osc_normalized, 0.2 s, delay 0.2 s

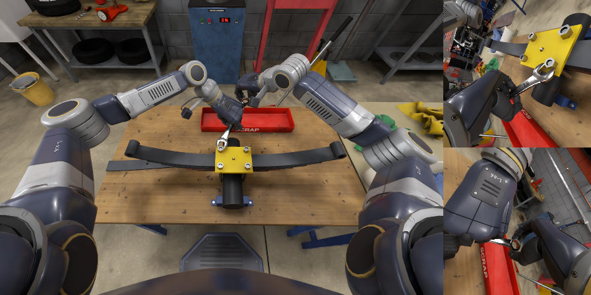R 607 -91 217, 27 -6 -96, 67 73 14, 21, tips 15 27 125, 23 63 125, 7 62 125, -10 43 56, -22 41 51. L 520 -39 165, 23 -15 -96, 49 87 -2, 0, tips 18 -42 106, 19 -53 107, 6 -45 63, -10 -43 56, -22 -42 51. Base. Head 0 56. Camera 105 -1 644, 56 0 -83, 0 -100 0

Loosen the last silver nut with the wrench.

[0.030, 0.087, -0.001, 0.000, 0.002, 0.110, 0.88, 0.000, 0.000, 0.000, 0.000, 0.000, 0.000, 0.000, 0.000, 0.000, 0.000, 0.000, 0.000, 0.000, 0.000, 0.000, 0.013, 0.045, -0.002, 0.002, 0.002, 0.112, 1.00, 0.000, 0.000, 0.000, 0.000, 0.000, 0.000, 0.000, 0.000, 0.000, 0.000, 0.000, 0.000, 0.000, 0.000, 0.000, 0.000, 0.000, 0.000, 0.000, 0.000]
